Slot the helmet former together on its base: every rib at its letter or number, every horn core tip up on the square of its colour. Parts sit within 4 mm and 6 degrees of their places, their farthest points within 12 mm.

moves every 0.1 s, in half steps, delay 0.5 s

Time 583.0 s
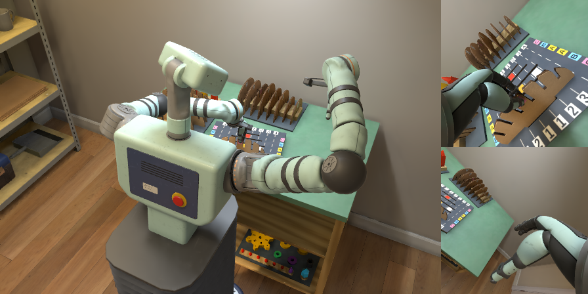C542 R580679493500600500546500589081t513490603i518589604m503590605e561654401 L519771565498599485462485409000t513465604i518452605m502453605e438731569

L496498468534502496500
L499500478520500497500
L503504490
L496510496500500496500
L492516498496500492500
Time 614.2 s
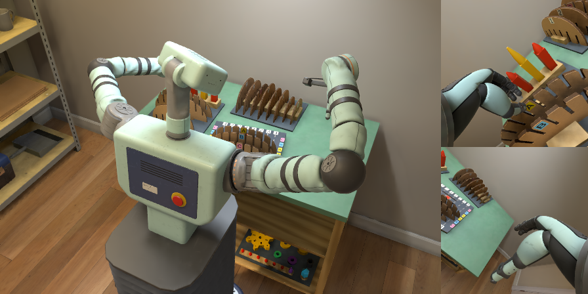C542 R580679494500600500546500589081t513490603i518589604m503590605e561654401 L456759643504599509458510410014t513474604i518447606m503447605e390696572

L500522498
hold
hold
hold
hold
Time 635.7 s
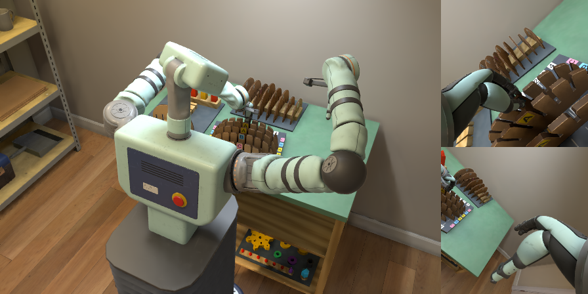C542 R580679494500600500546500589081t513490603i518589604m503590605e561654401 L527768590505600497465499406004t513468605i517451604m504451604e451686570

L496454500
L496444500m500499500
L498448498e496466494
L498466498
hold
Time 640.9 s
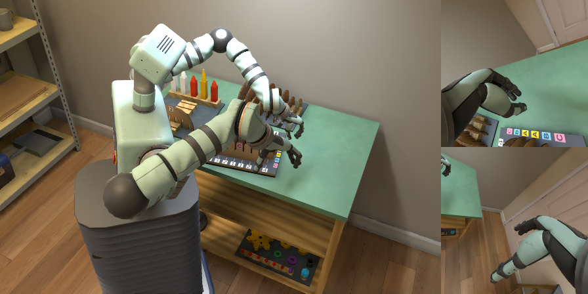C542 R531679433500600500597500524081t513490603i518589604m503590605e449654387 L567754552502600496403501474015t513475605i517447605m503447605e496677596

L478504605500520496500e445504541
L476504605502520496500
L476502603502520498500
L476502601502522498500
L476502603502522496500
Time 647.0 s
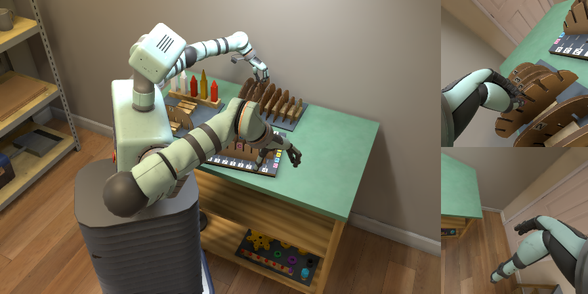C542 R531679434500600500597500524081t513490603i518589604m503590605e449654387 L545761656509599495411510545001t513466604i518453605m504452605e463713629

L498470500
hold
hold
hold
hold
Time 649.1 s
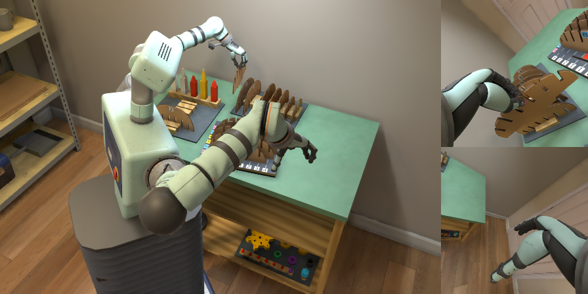C542 R542679436500600499592500539081t513490603i518589604m503590605e468654375 L520742657510599496405511530001t513466604i518453605m504452605e441704617

L501492488500490502500
L502486474502480504500
L504488464502472506500
L507494458502466506500
L509500456502464506500
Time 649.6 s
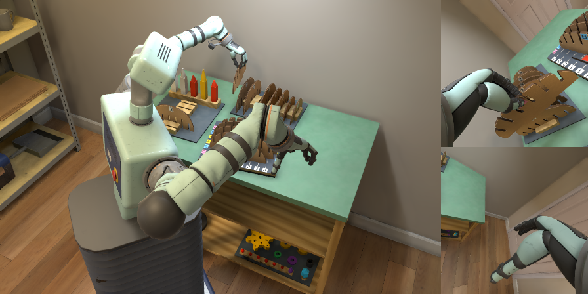C542 R542679434500600500592500539081t513490603i518589604m503590605e468654375 L520741655510599497405511530001t513466604i518453605m504452605e441704617

L509504456500464506500
L509504458498466506500
L508502460498464506500
L509502458498464506500
L507504458498464508500
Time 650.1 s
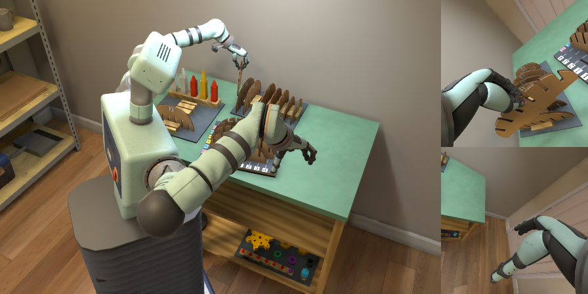C542 R541679434500600500592500539081t513490603i518589604m503590605e468654375 L521739649506600499401506510001t513466604i518453605m504452605e432700619

L507504458498464508500
L509504458498464506500
L511504459496464506500
L509506458496464506500
L508506460496464506500
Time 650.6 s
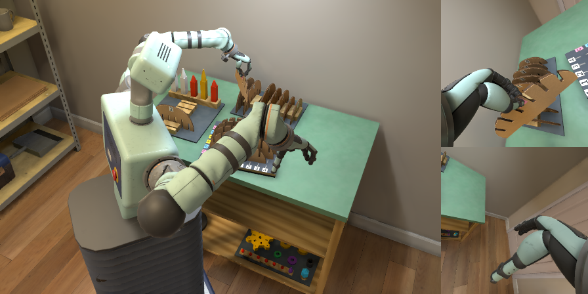C542 R541679434500600500592500539081t513490603i518589604m503590605e468654375 L524742637499600500404499473001t513466604i518453605m504452605e429695619

L508506460496464506500
L506508460494464506500
L507510458494464506500
L509512458494464506500
L508516460494464504500
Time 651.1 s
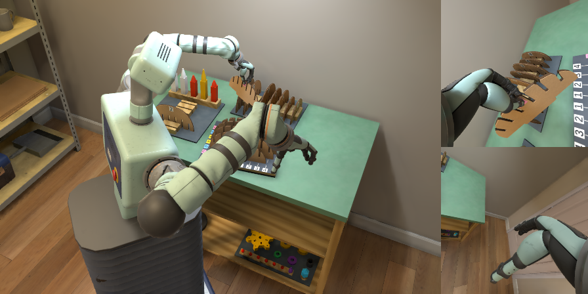C542 R541679434500600500592500539081t513490603i518589604m503590605e468654375 L526744627494600496416493446001t513466604i518453605m504452605e434694618

L506524460494464504500
L506532460494464504500
L506544464494466504500
L504554470494472502500
L501556480496482502500
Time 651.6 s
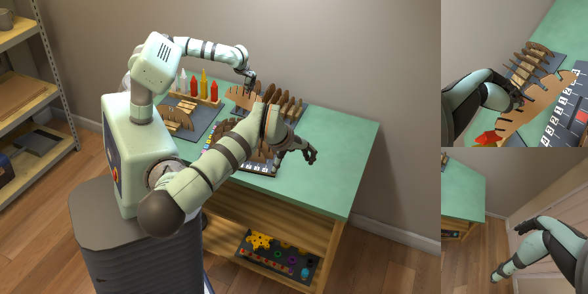C542 R541679434500600500592500539081t513490603i518589604m503590605e468654375 L528748616491599488440485421001t513466604i518453605m504452605e444695616

L501550488498490500500
L500536496
L498524500
L496512500
L498502498500500500500
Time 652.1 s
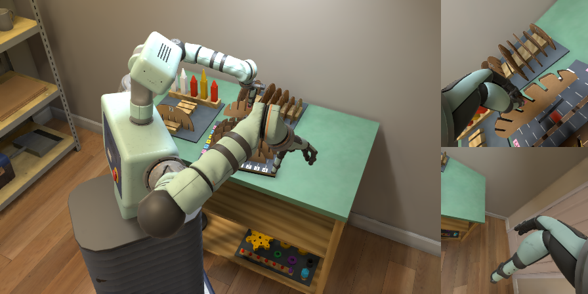C542 R542679434500600500592500539081t513490603i518589604m503590605e468654375 L531761605493598479470478407001t513466604i518453605m504452605e455701612

hold
L498496500
hold
hold
hold
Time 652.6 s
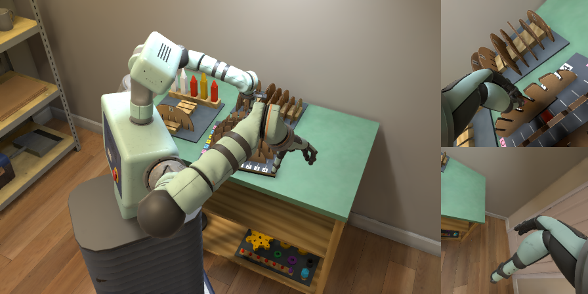C542 R541679434500600500592500539081t513490603i518589604m503590605e468654375 L531769604494598479472478406001t513466604i518453605m504452605e456704612

L496496502
hold
hold
hold
L500504496
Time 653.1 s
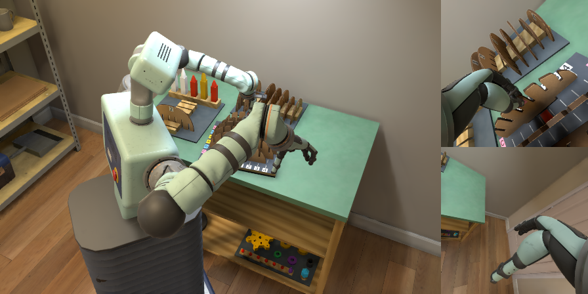C542 R541679434500600500592500539081t513490603i518589604m503590605e468654375 L531769604494598479472478406001t513466604i518453605m504452605e456704612

L500510494500500498500
L500506500
L502502508
hold
hold
L498496500
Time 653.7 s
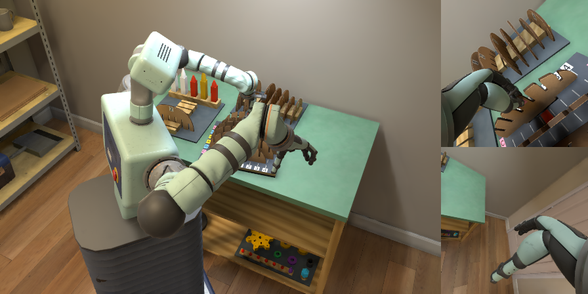C542 R541679434500600500592500539081t513490603i518589604m503590605e468654375 L531770604494598479472478406001t513466604i518453605m504452605e456705612

hold
L498496498502500498500
L497496488516502497500
L496496474530502498500e523492489
L494496468532500500500
L496498468526500500500
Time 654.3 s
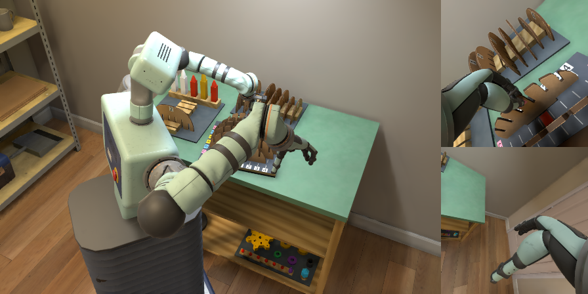C542 R541679434500600500592500539081t513490603i518589604m503590605e468654375 L531771605495598479472478406001t513466604i518453605m504452605e456705612

L501502478
L503504490500500500500
L498510498492500498500
L492516502488500495500
L490516501488500497500
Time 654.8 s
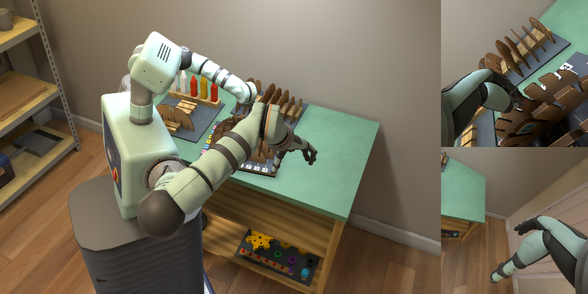C542 R541679434500600500592500539081t513490603i518589604m503590605e468654375 L531771600496600499471498404001t513466604i518453605m504452605e460704610

L492512502490500497500
hold
L496506500
Lt503483493m499500501
Lm499501501
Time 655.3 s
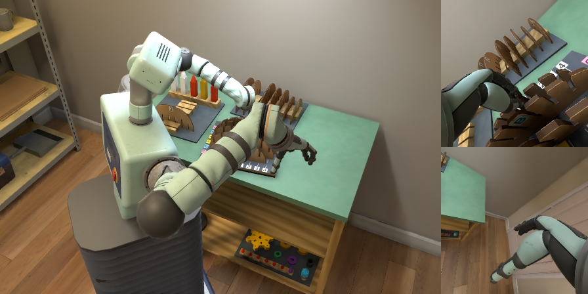C542 R541679434500600500592500539081t513490603i518589604m503590605e468654375 L530773598499600496471496404001t512466604i517453604m504453605e460706610

Lt502487495i500506498
L496502502t501496498i500502499m500501499
L496498502t500501500i499500500
L498498502t500502500i500499500m501500499
Lt499502500i500498500m501499499
Lt500502500i500498500m501497500
Lt500503500i500496500m500496500
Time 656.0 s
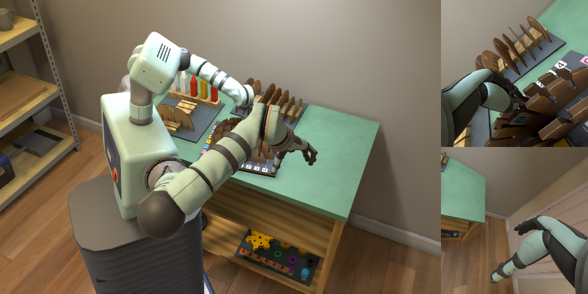C542 R541679434500600500592500539081t513490603i518589604m503590605e468654375 L530773598500600494471494404002t513466604i518452604m503452606e459705610

Li500498500m500498500
Lt500504500m500498500
L498486500i500499501
L498468500
L498452500m499499500
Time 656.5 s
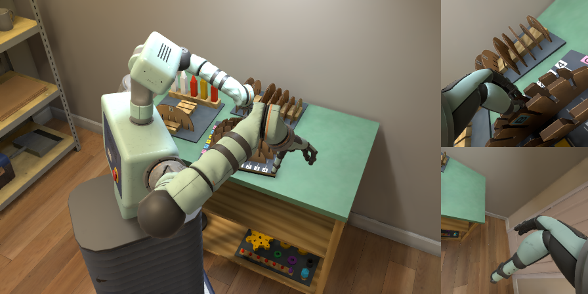C542 R541679434500600500592500539081t513490603i518589604m503590605e468654375 L530773599499600494471494404008t513470604i517450604m504449605e458705611

L498442500t500501500
L498442500
L498454500
L498470500
hold
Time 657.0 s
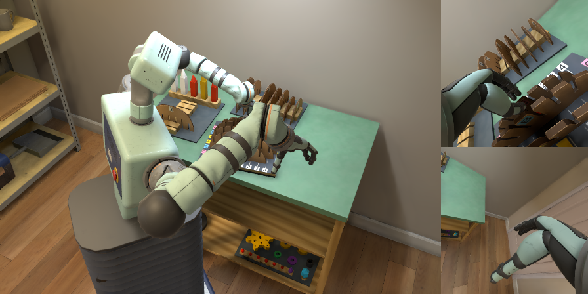C542 R541679434500600500592500539081t513490603i518589604m503590605e468654375 L530769599499600494471494404014t513474604i517447605m504447605e458704611

L498494500
hold
hold
B501500496
B506502484
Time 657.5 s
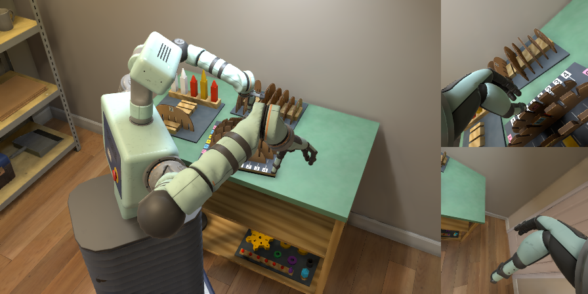C542 R541679434500600500592500539081t513490603i518589604m503590605e468654375 L530757599500600493471494404015t513474604i517447605m503447605e457697612

B513504467
B519506452
B522506441
B525507435
B525507435
B523507440
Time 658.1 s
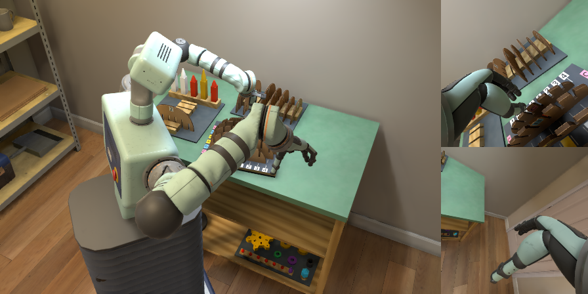C542 R541679432500600500593500537081t513490603i518589604m503590605e467654375 L532757597500600494469494405015t513474604i517447605m503447605e460697612

B519505449
B514504463
B508502479
hold
hold
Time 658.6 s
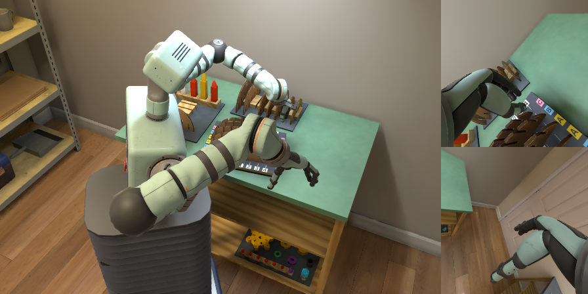C542 R538679415500600500599500514081t513490603i518589604m503590605e450654378 L569758577497600494447493415015t513474604i517447605m503447605e506697608

hold
hold
hold
hold
Le498524502
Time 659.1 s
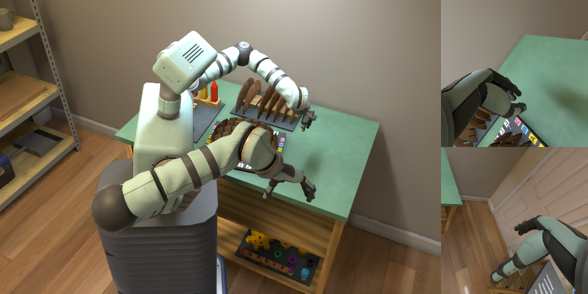C542 R535679408500600500600500504081t513490603i518589604m503590605e445654379 L582757567497600494439493421015t513474604i517447605m503447605e518697604

Le496548504
Le494558502
Le494562498
Le494562494
Le496550494
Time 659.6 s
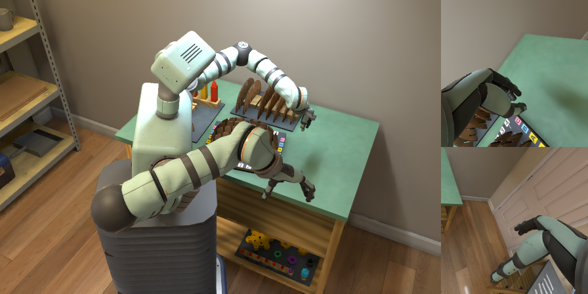C542 R535679408500600500600500504081t513490603i518589604m503590605e445654379 L582757567497600494439494421015t513474604i517447605m503447605e518699605

hold
hold
hold
hold
L499492516502508498500
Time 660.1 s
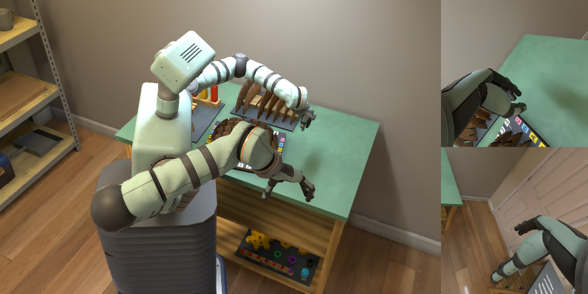C542 R535679408500600500600500504081t513490603i518589604m503590605e445653379 L581757567497600494439493421015t513474604i517447605m503447605e516712605

L500488532504518498500
L501492544504528496500
L501498554504532494500
L501502558504534494500
L503506558504534494500
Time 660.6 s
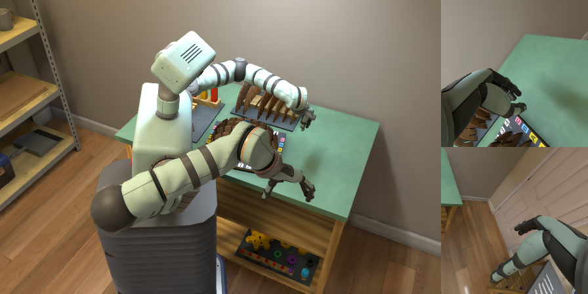C542 R535679408500600500600500504081t513490603i518589604m503590605e445654379 L582757568497600495438494422015t513474604i517447605m503447605e515714605

L503508556504534494500
L503508556504534494500
L501508558502534494500
L501508558502534494500
L503508556502534494500
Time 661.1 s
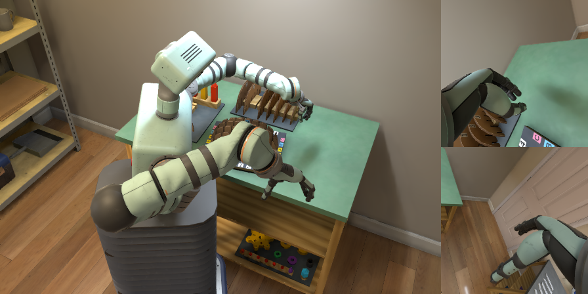C542 R535679408500600500600500504081t513490603i518589604m503590605e445654379 L582757581500600499419499441015t513474604i517447605m503447605e506714613

L503508556502534492500
L501508556500534492500
L501508556500536494500
L503508558500536492500
L503508558500534492500
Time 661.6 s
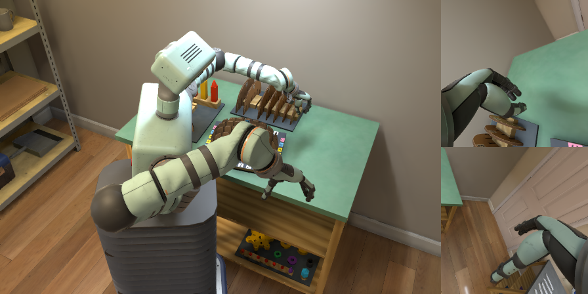C542 R535679408500600500600500504081t513490603i518589604m503590605e445654379 L584760597505600501405505470015t513474604i517447605m503447605e493712621

L503508558500534492500
L503508558502534492500
L503510558500534492500
L503512556500534494500
L501512550500532494500
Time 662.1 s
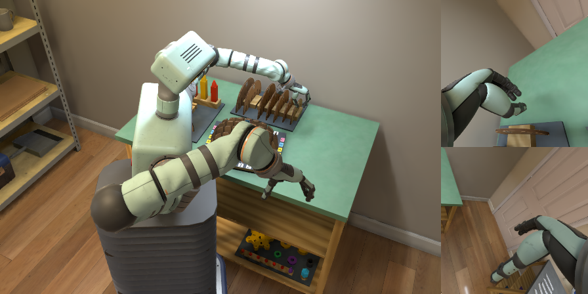C542 R535679408500600500600500504081t513490603i518589604m503590605e445654379 L585763612512599499401512502015t513474604i517447605m503447605e485710624

L501512542500528494500
L500514532500520496500
L499514520500512498500
L498508508500506498500
hold
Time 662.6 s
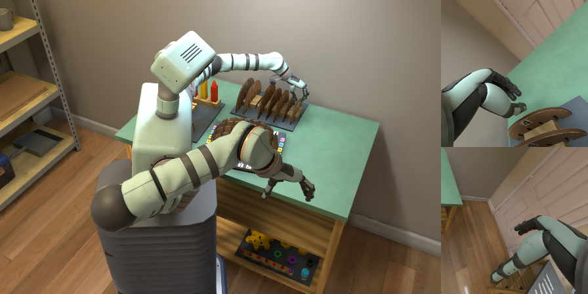C542 R535679409500600500600500504081t513490603i518589604m503590605e445654379 L587767630517598493408519535015t513474604i517447605m503447605e490720620

hold
hold
hold
L500496498
hold
